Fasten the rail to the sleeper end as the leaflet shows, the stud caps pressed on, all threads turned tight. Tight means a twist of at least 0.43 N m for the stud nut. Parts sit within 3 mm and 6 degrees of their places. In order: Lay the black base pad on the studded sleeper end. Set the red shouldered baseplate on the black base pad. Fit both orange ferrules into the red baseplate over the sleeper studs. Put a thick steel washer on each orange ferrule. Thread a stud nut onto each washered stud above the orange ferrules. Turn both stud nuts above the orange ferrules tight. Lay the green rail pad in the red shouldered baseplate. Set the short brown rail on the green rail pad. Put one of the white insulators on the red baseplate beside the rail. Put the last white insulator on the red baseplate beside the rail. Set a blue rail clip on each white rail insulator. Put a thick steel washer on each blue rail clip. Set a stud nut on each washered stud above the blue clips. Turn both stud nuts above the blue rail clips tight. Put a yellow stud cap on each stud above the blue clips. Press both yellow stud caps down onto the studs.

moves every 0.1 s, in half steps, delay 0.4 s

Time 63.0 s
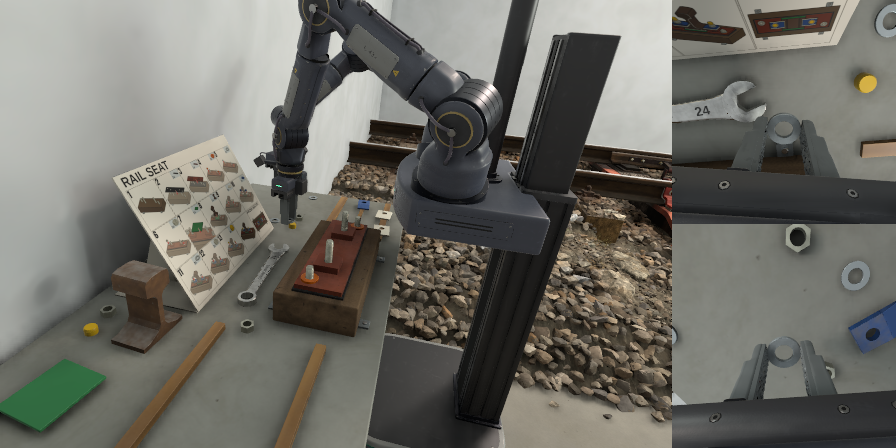C525 R468607550499600500439500421030e520496581 L478606489500600500539500592031e498474459

R580456401 L531450378
R580456401 L531450378
R580454401e502462447 L531450378
R583454401 L534450377
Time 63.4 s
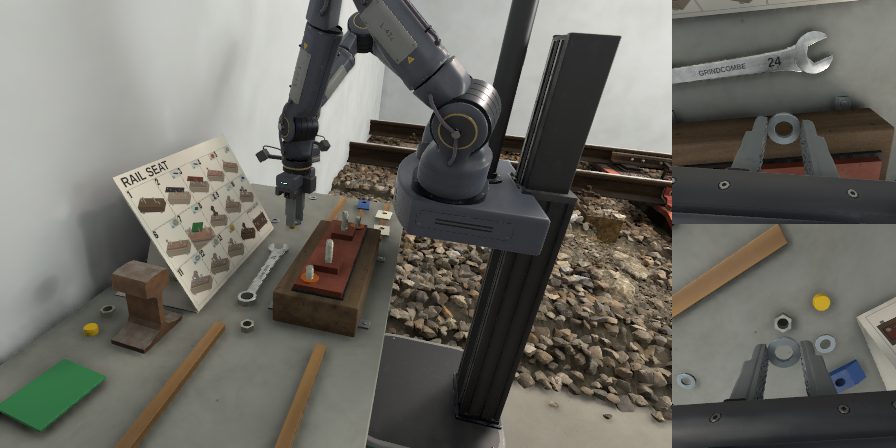C525 R485598530499600500439500421030e521482572 L484595463500600500538500592031e505462439

R582456403 L530460387
R581458404 L525474403
R575466410 L519496432
R564480424 L511512464
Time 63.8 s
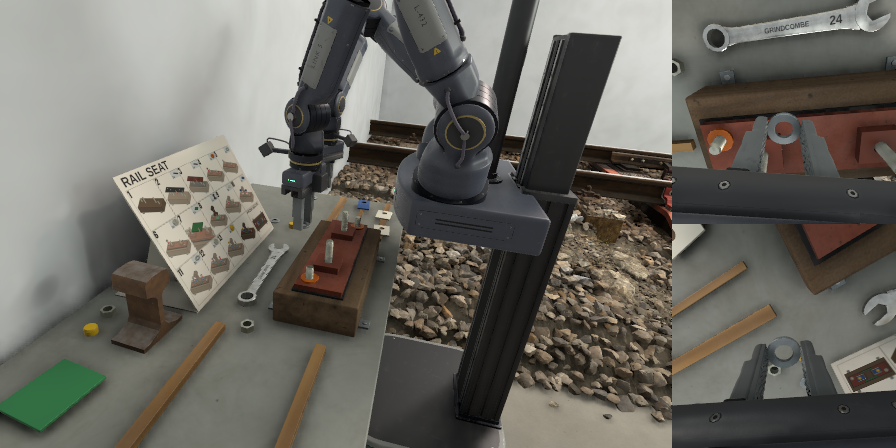C525 R502588509499600500439500421030e522473559 L491585437500600501538500592031e520454417

R543502449 L504512486
R525514471
R511512490
hold
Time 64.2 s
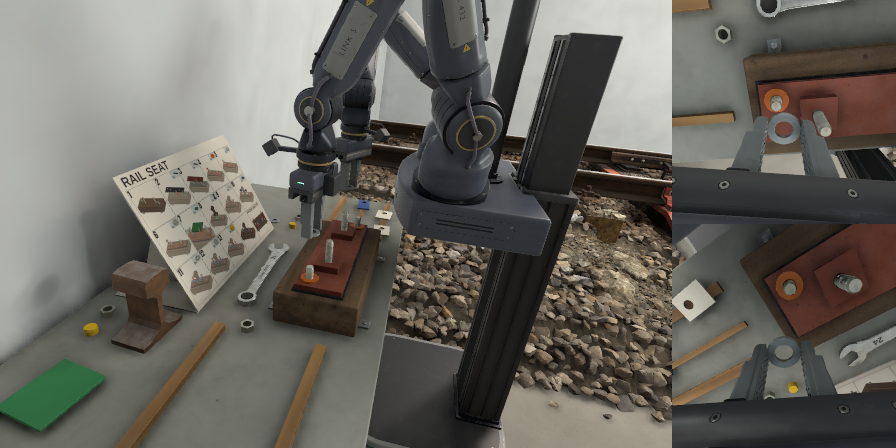C525 R518580489499600500439500421030e522468544 L495581419500600501538500592030e528452409

hold
R502500501
hold
hold
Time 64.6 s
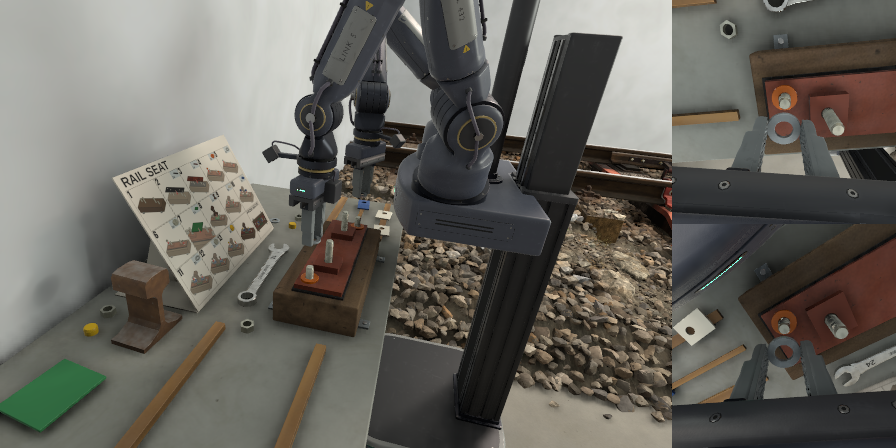C525 R523582484500600500439500421030e521469539 L496583418500600500538500592030e527453409

L502498504
R502500504
L502498504
hold
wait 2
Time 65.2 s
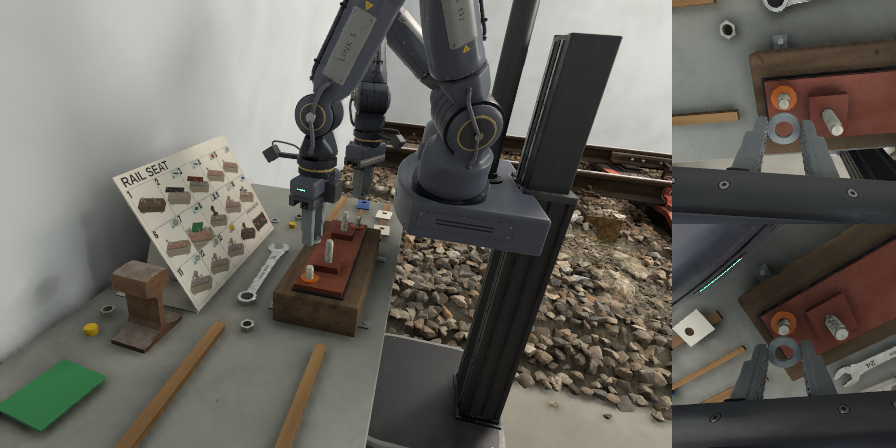C525 R523583484500600500439500421030e521469539 L496583418500600500538500592030e527452409

R502518501 L502518501
R502540501 L500540500
R500554500 L500554500
R500556500 L500556500
R502548501 L502546501
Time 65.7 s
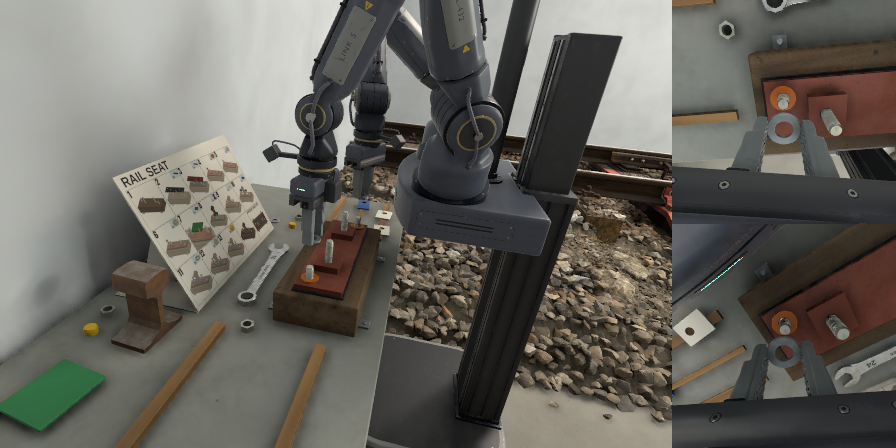C525 R523583484500600500439500421030e520469538 L495583418500600500538500592030e525453410

R504534500 L502532501
R504528500 L503528502
R502528501e485524493 L503528502
R502526501e485526493 L502526501
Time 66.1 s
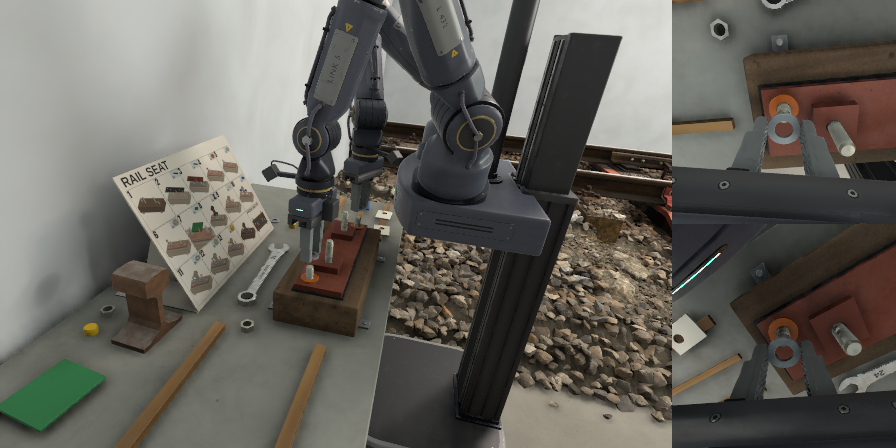C525 R522595484500600500439500421030e516476532 L495595418500600500538500592030e513461411

R502522501e489520491 L500520500
R502512501e495508492 L502512501
Re498502499
hold
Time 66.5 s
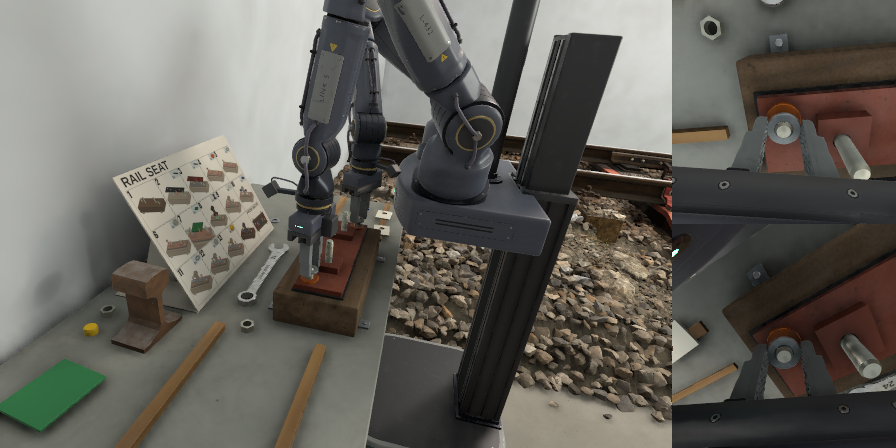C525 R523601484500600500439500421030e513480529 L495601418500600500538500592030e507466414

hold
hold
R502500501500500500512 L502500501500498500511
hold
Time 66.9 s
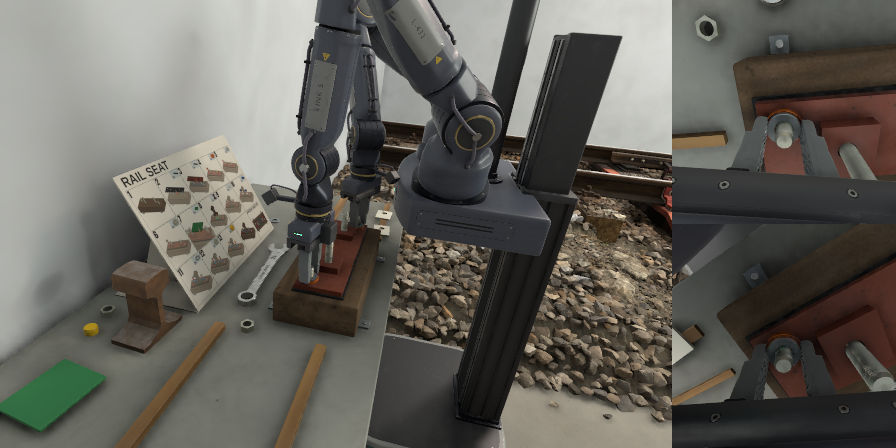C525 R522603483500600500439500421030e513481528 L495603418500600500539500592031e505467414

hold
hold
R503492502 L503492499
R503474502 L504474500
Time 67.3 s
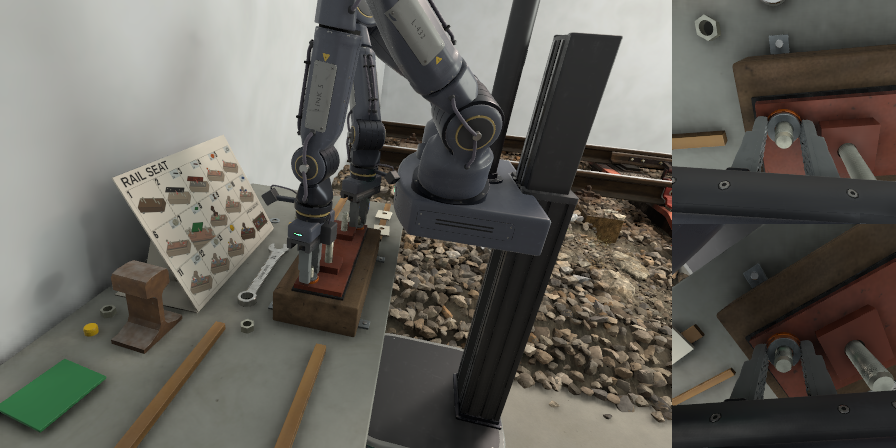C525 R522603484500600500439500421033e513481528 L495603418500600500538500593039e505467414

R502456501 L503460502
R502454501 L502454504
R499460506500502500500 L497458501
R485466517498512499500 L487464494
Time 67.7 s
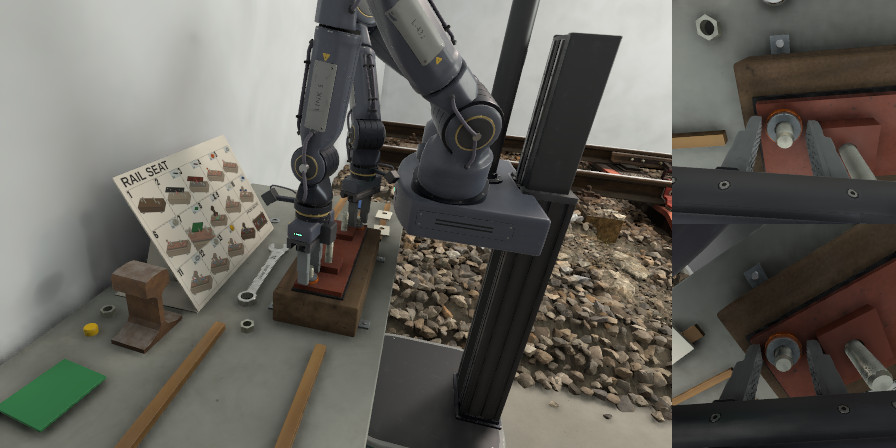C525 R522601484500600500439500421042e513480529 L495602418500600500538500593042e507465414

R468474532498524499500 L473474486500498500500
R448490550500540500500 L454494476500496500500
R430504567500554500500 L444510470500494500500
R416514578500564500500 L450516474500494500500e479530477
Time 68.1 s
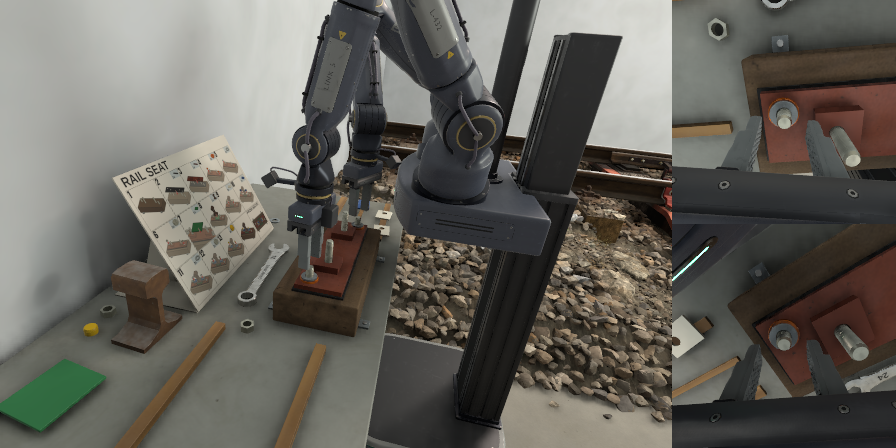C525 R521593485500600500436500423042e517474536 L494593417500600500538500593042e515459410

R407520588500572500500 L461516480e481528481
R406522590500572500500 L468518483499496502500e480526487
R407522588502572501500 L465524481
R406524587502572501500 L452538475500496500500
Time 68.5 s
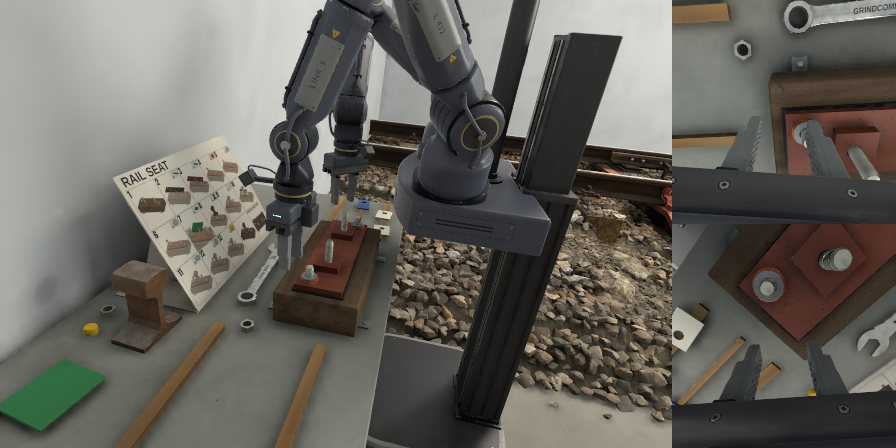C525 R507593498500600499413500451042e518474548 L483594412500600500534500594042e514463406

R405524589500572500500 L445556471500494500500
R405522589500572500500 L455568474500494500500
R407522588500572500500 L470566484499496502500
R404522591501574503500 L485552490
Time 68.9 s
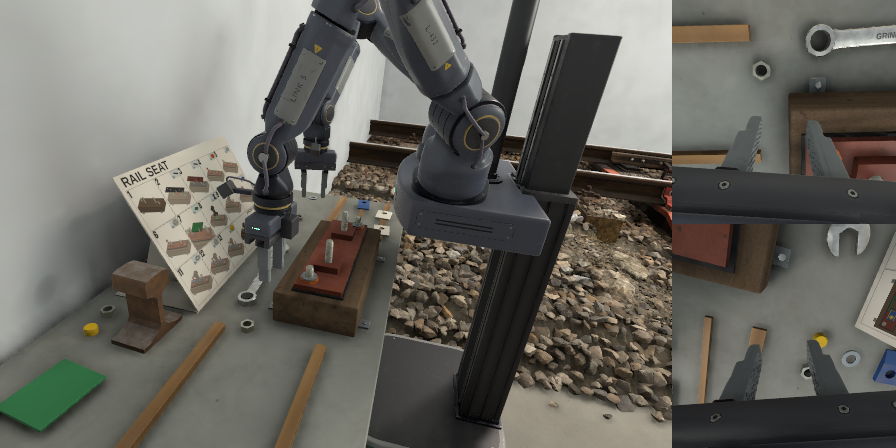C525 R486598516500600500400500502042e517480558 L475600407500600500532500595042e508470402

R406524590501572503500 L495534497
R408526587502570501500 L500514500
R416528578500564500500
R431534565500554500500
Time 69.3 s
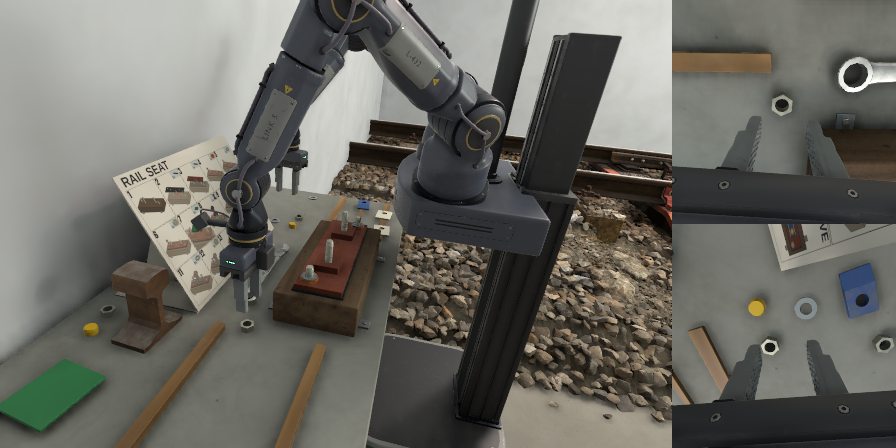C525 R466603535501600499415501553042e514489564 L467613403500600500529500596042e500483400

R448538550502540501500
R469536528501524503500
R487530513
R499518506
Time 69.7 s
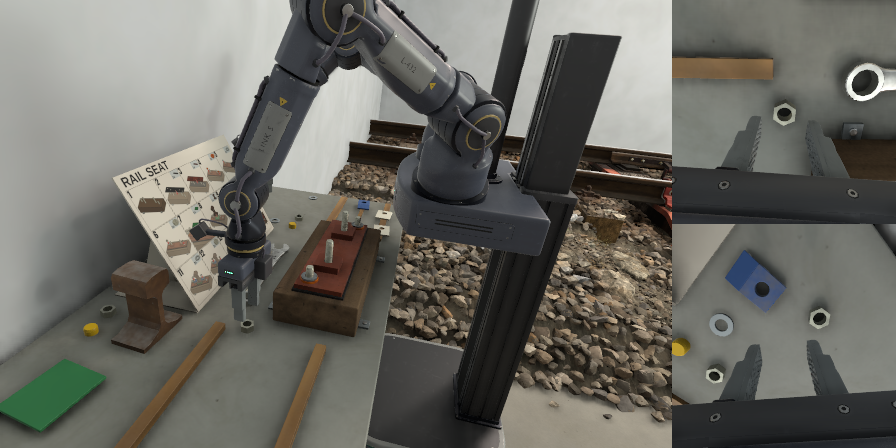C525 R448609551501600499449501586042e509503565 L467615403500600500529500596042e499484400

R501504503502500501500
hold
R501498498500500500500
hold
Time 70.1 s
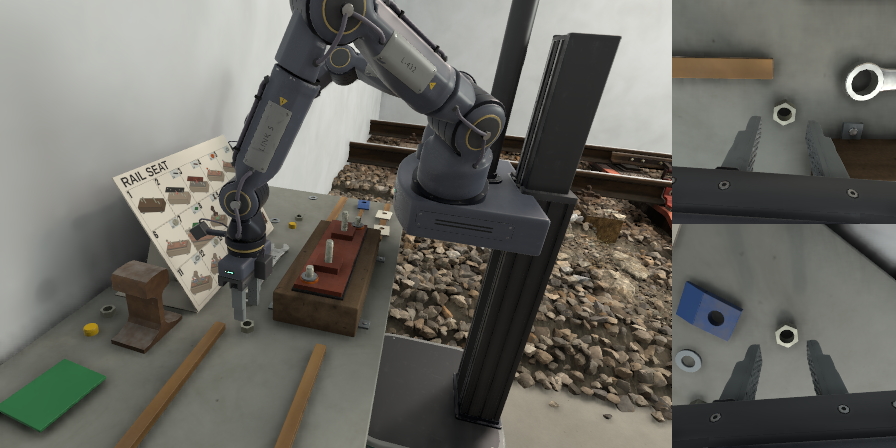C525 R443616555500600499458501591042e507511564 L467615403500600500529500596042e499484400

hold
R502510501499498502500 L502514501
R501524503499496502500 L502528501
R501534503500494500500 L502536501500502500500
R499534502 L499534502
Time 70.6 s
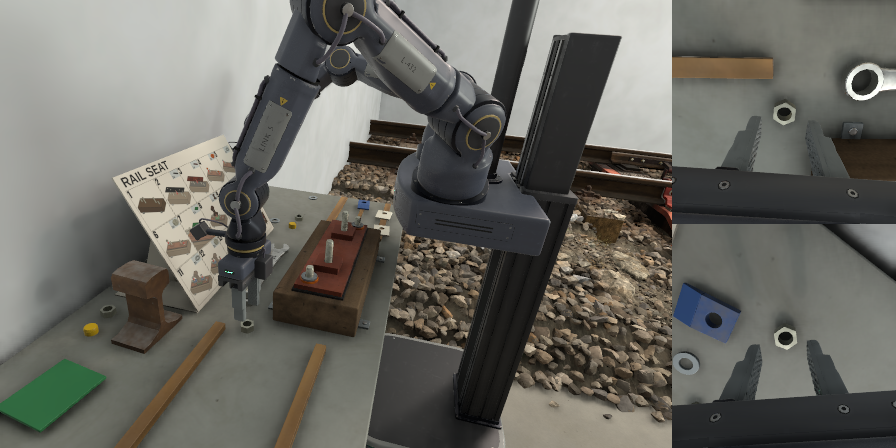C525 R443616555500600500458500591042e507511564 L467615403500600500529500596042e499484400

R503530499500498500500 L502530501
R502522501 L502520501
R502510501 L502510501
hold
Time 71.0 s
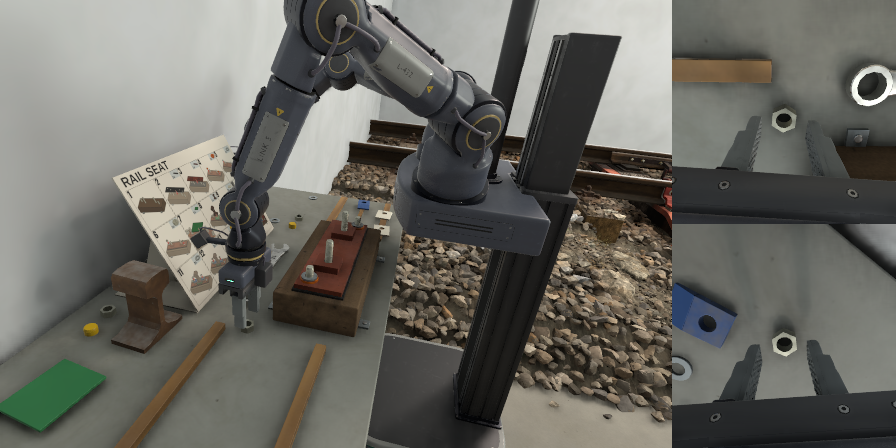C525 R443621555500600499456500590042e506517563 L467621403500600500530500595042e495490400

hold
R502498501500500500460 L502498501500500500460
R502498501500500500460 L502498501500500500460
R503498499500500500460 L502498501500500500460
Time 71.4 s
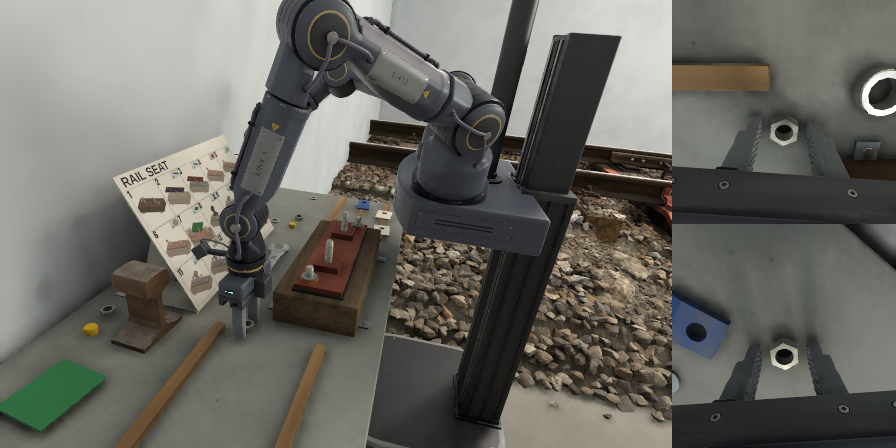C525 R443625555500600500455500589042e506520563 L467625403500600500530500595042e494493400

Re503506507
R502498501499500502468 L502498501500500500473
hold
hold
hold
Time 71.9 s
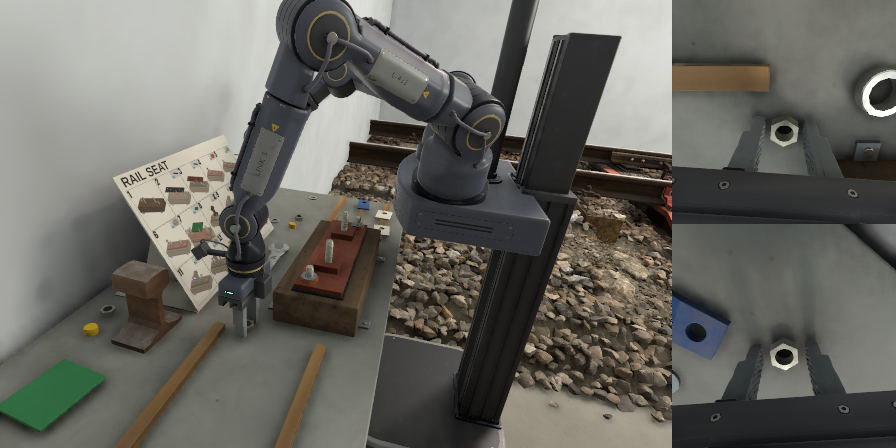C525 R443625555500600500455500589025e506520563 L467625403500600500530500595024e494493400

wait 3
R502486501 L502484501
R503472499 L503468502
R506460499 L504454505
R512456500 L505444510
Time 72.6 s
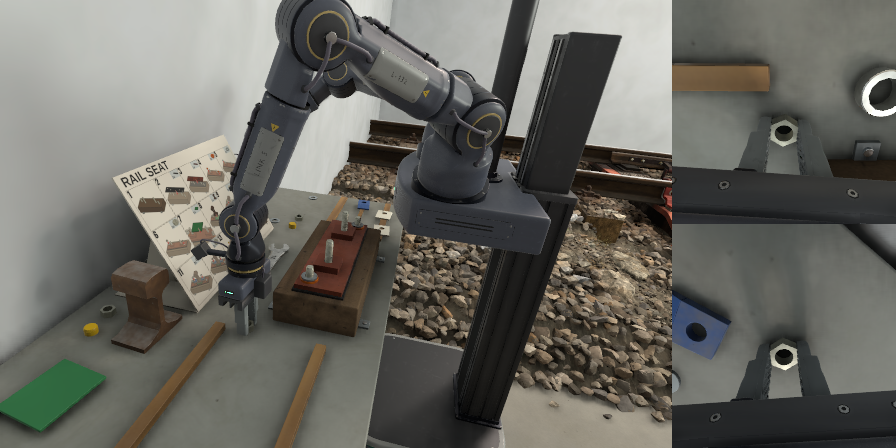C525 R443625555500600499455501589023e506520564 L467625403500600500530500595023e494493400

R523448498 L513426525
R535444493 L521414539
R538454493 L522424544
R534470495501500498500 L520444543
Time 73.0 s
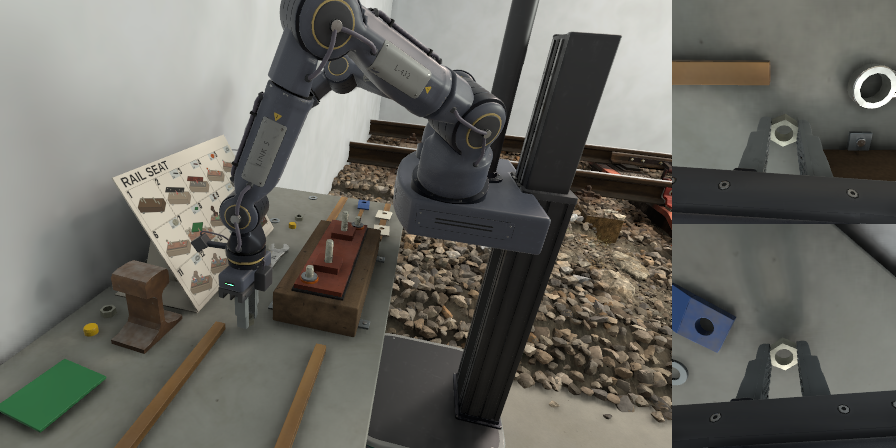C525 R443620555499600499455500589023e507513565 L467619404500600500530500595023e497485401

R535476493 L517460537
R539476491 L518468532
R536486492 L522466540
R525498494 L525464551
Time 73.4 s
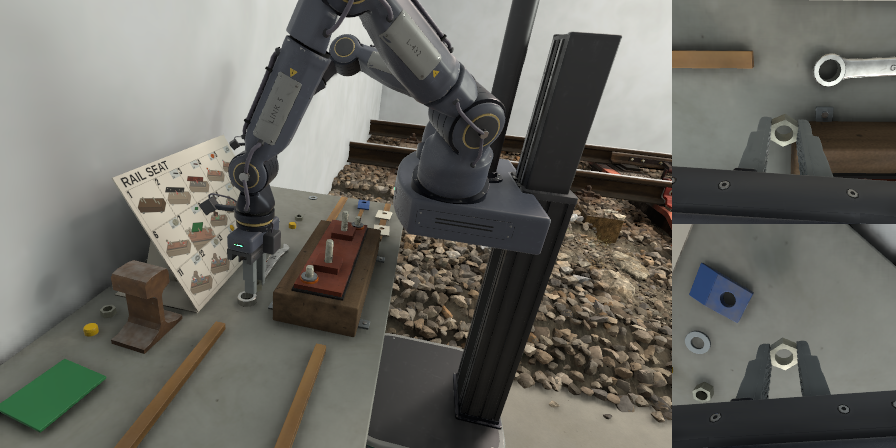C525 R450610554499600499455500590023e510501568 L471603411500600500530500595023e504472407

R515504498 L520480543
L514500527
L509506512
hold
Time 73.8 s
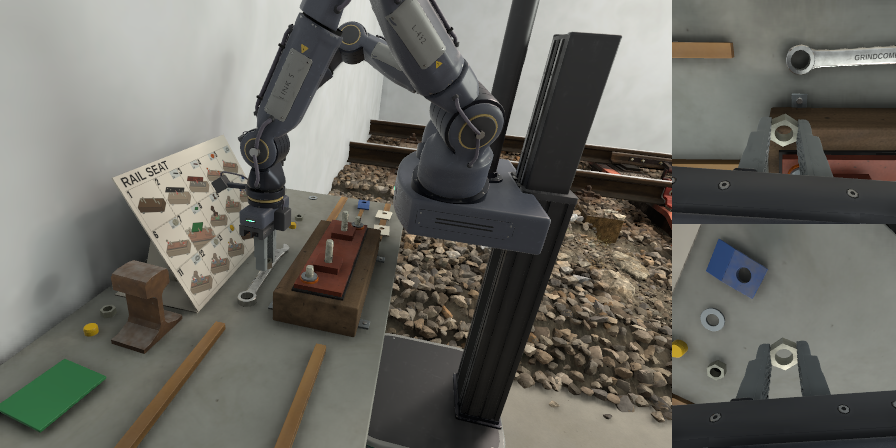C525 R457606552500600500455500589023e513494568 L475596420500600500530500595023e507465412

L502498501
hold
hold
B498505497
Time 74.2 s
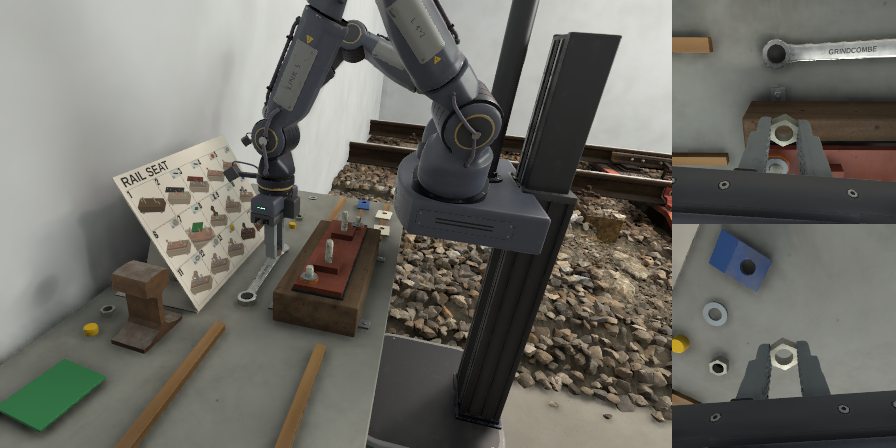C525 R458607552500600500455500589023e513494568 L477595425500600500530500595023e507464415

B495514491
B492526485
L503500495502500501500 B490535480
B487545474
B485552470
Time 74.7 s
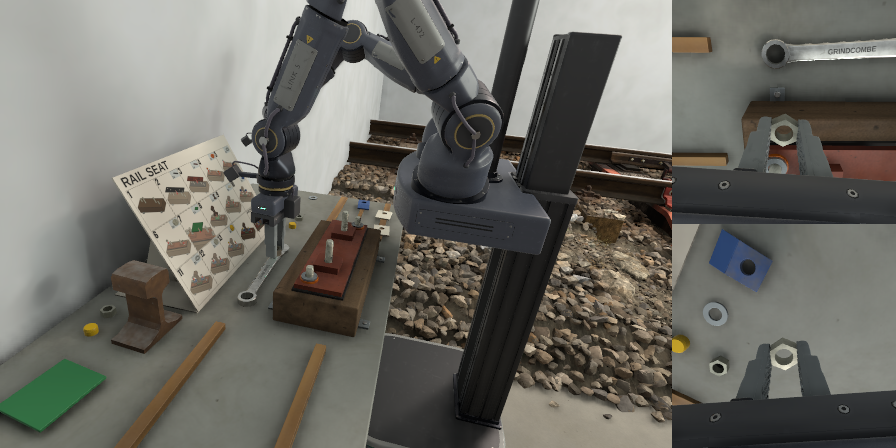C525 R458607552500600499456500590023e514494567 L477595425500600500530500595023e506464413

B483558466
B482561464
B481565461
B481566461
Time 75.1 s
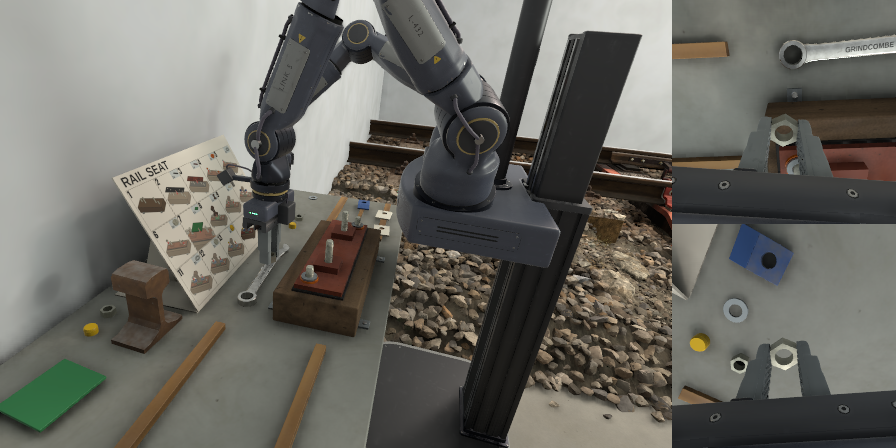C525 R464607543500600500462500592023e521494553 L474595415500600500537500593023e502464400

R500498500 B482565462
B482564463
B483560465
B485553469
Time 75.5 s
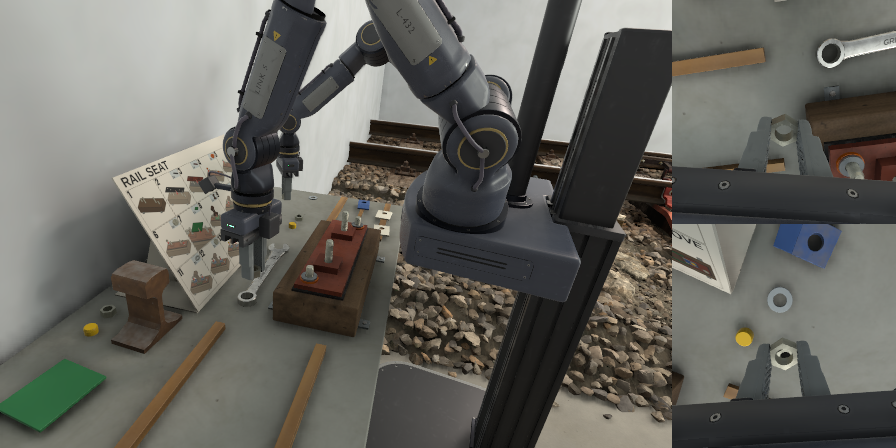C525 R472607529500600500472500596023e530494532 L468595400500600500546500589023e495464382

B487545473
B489537478
B492526484
B495516490
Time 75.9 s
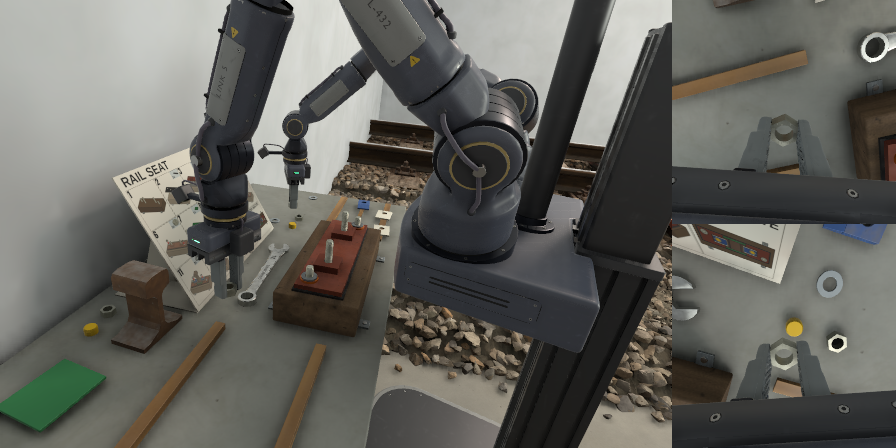C525 R478607514500600500483500598023e536495512 L461595386500600501556500583023e486464366

hold
hold
R503496499 L503494502 B500500500
R507480497 L508480505
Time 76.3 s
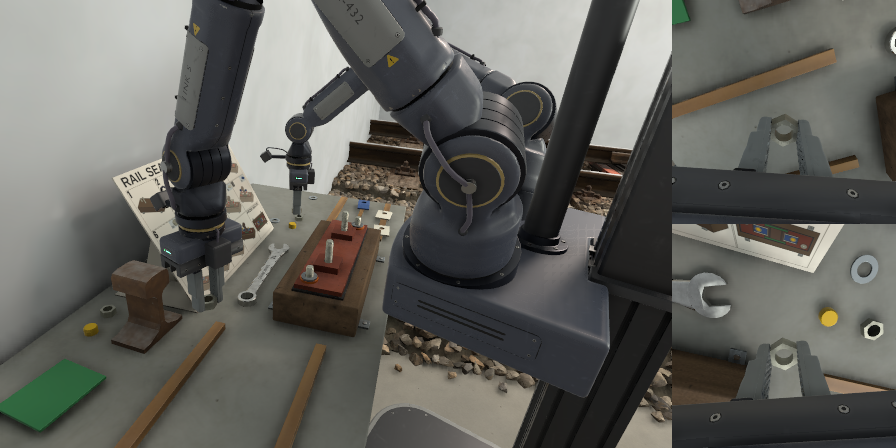C525 R481607505500600500488500599023e539495502 L456595379500600501560500580023e481464359

R515460491 L519462514
R536442480 L544454539
R561434470 L567454563
R584434460500498500500 L584460581
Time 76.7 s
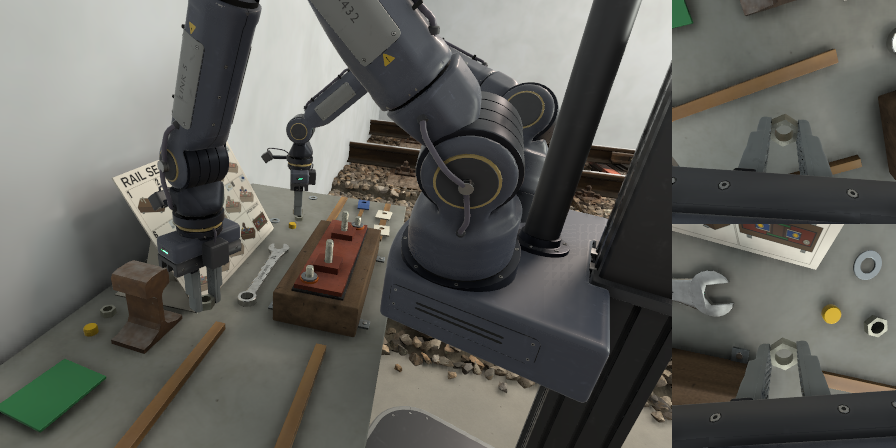C525 R482607505500600500489500599023e539493502 L456594380500600500561500579023e482463359

R597440450 L592468590
R603446444 L596474592
R602450446 L595476590
R594460450499498497500 L589486584
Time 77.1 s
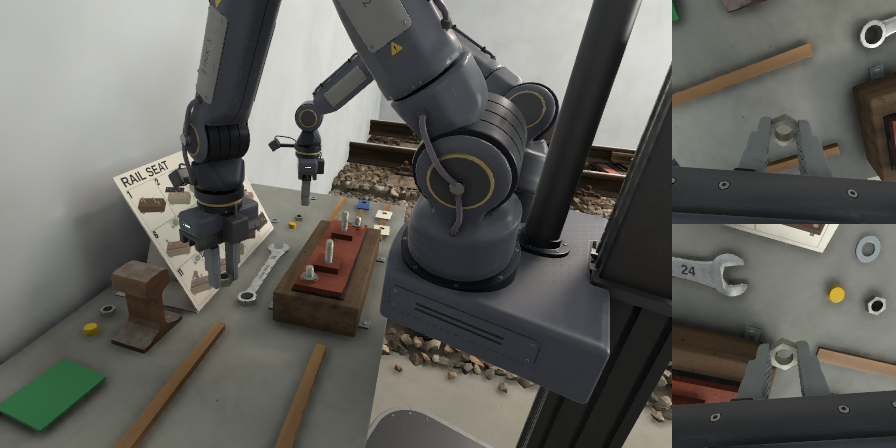C525 R491594501499600500489500599023e549478499 L466585389500600500561500579023e491455365

R582474455 L577498574
R557496469 L551512551
R532510482500500500500 L528520527
R512512491 L511516509
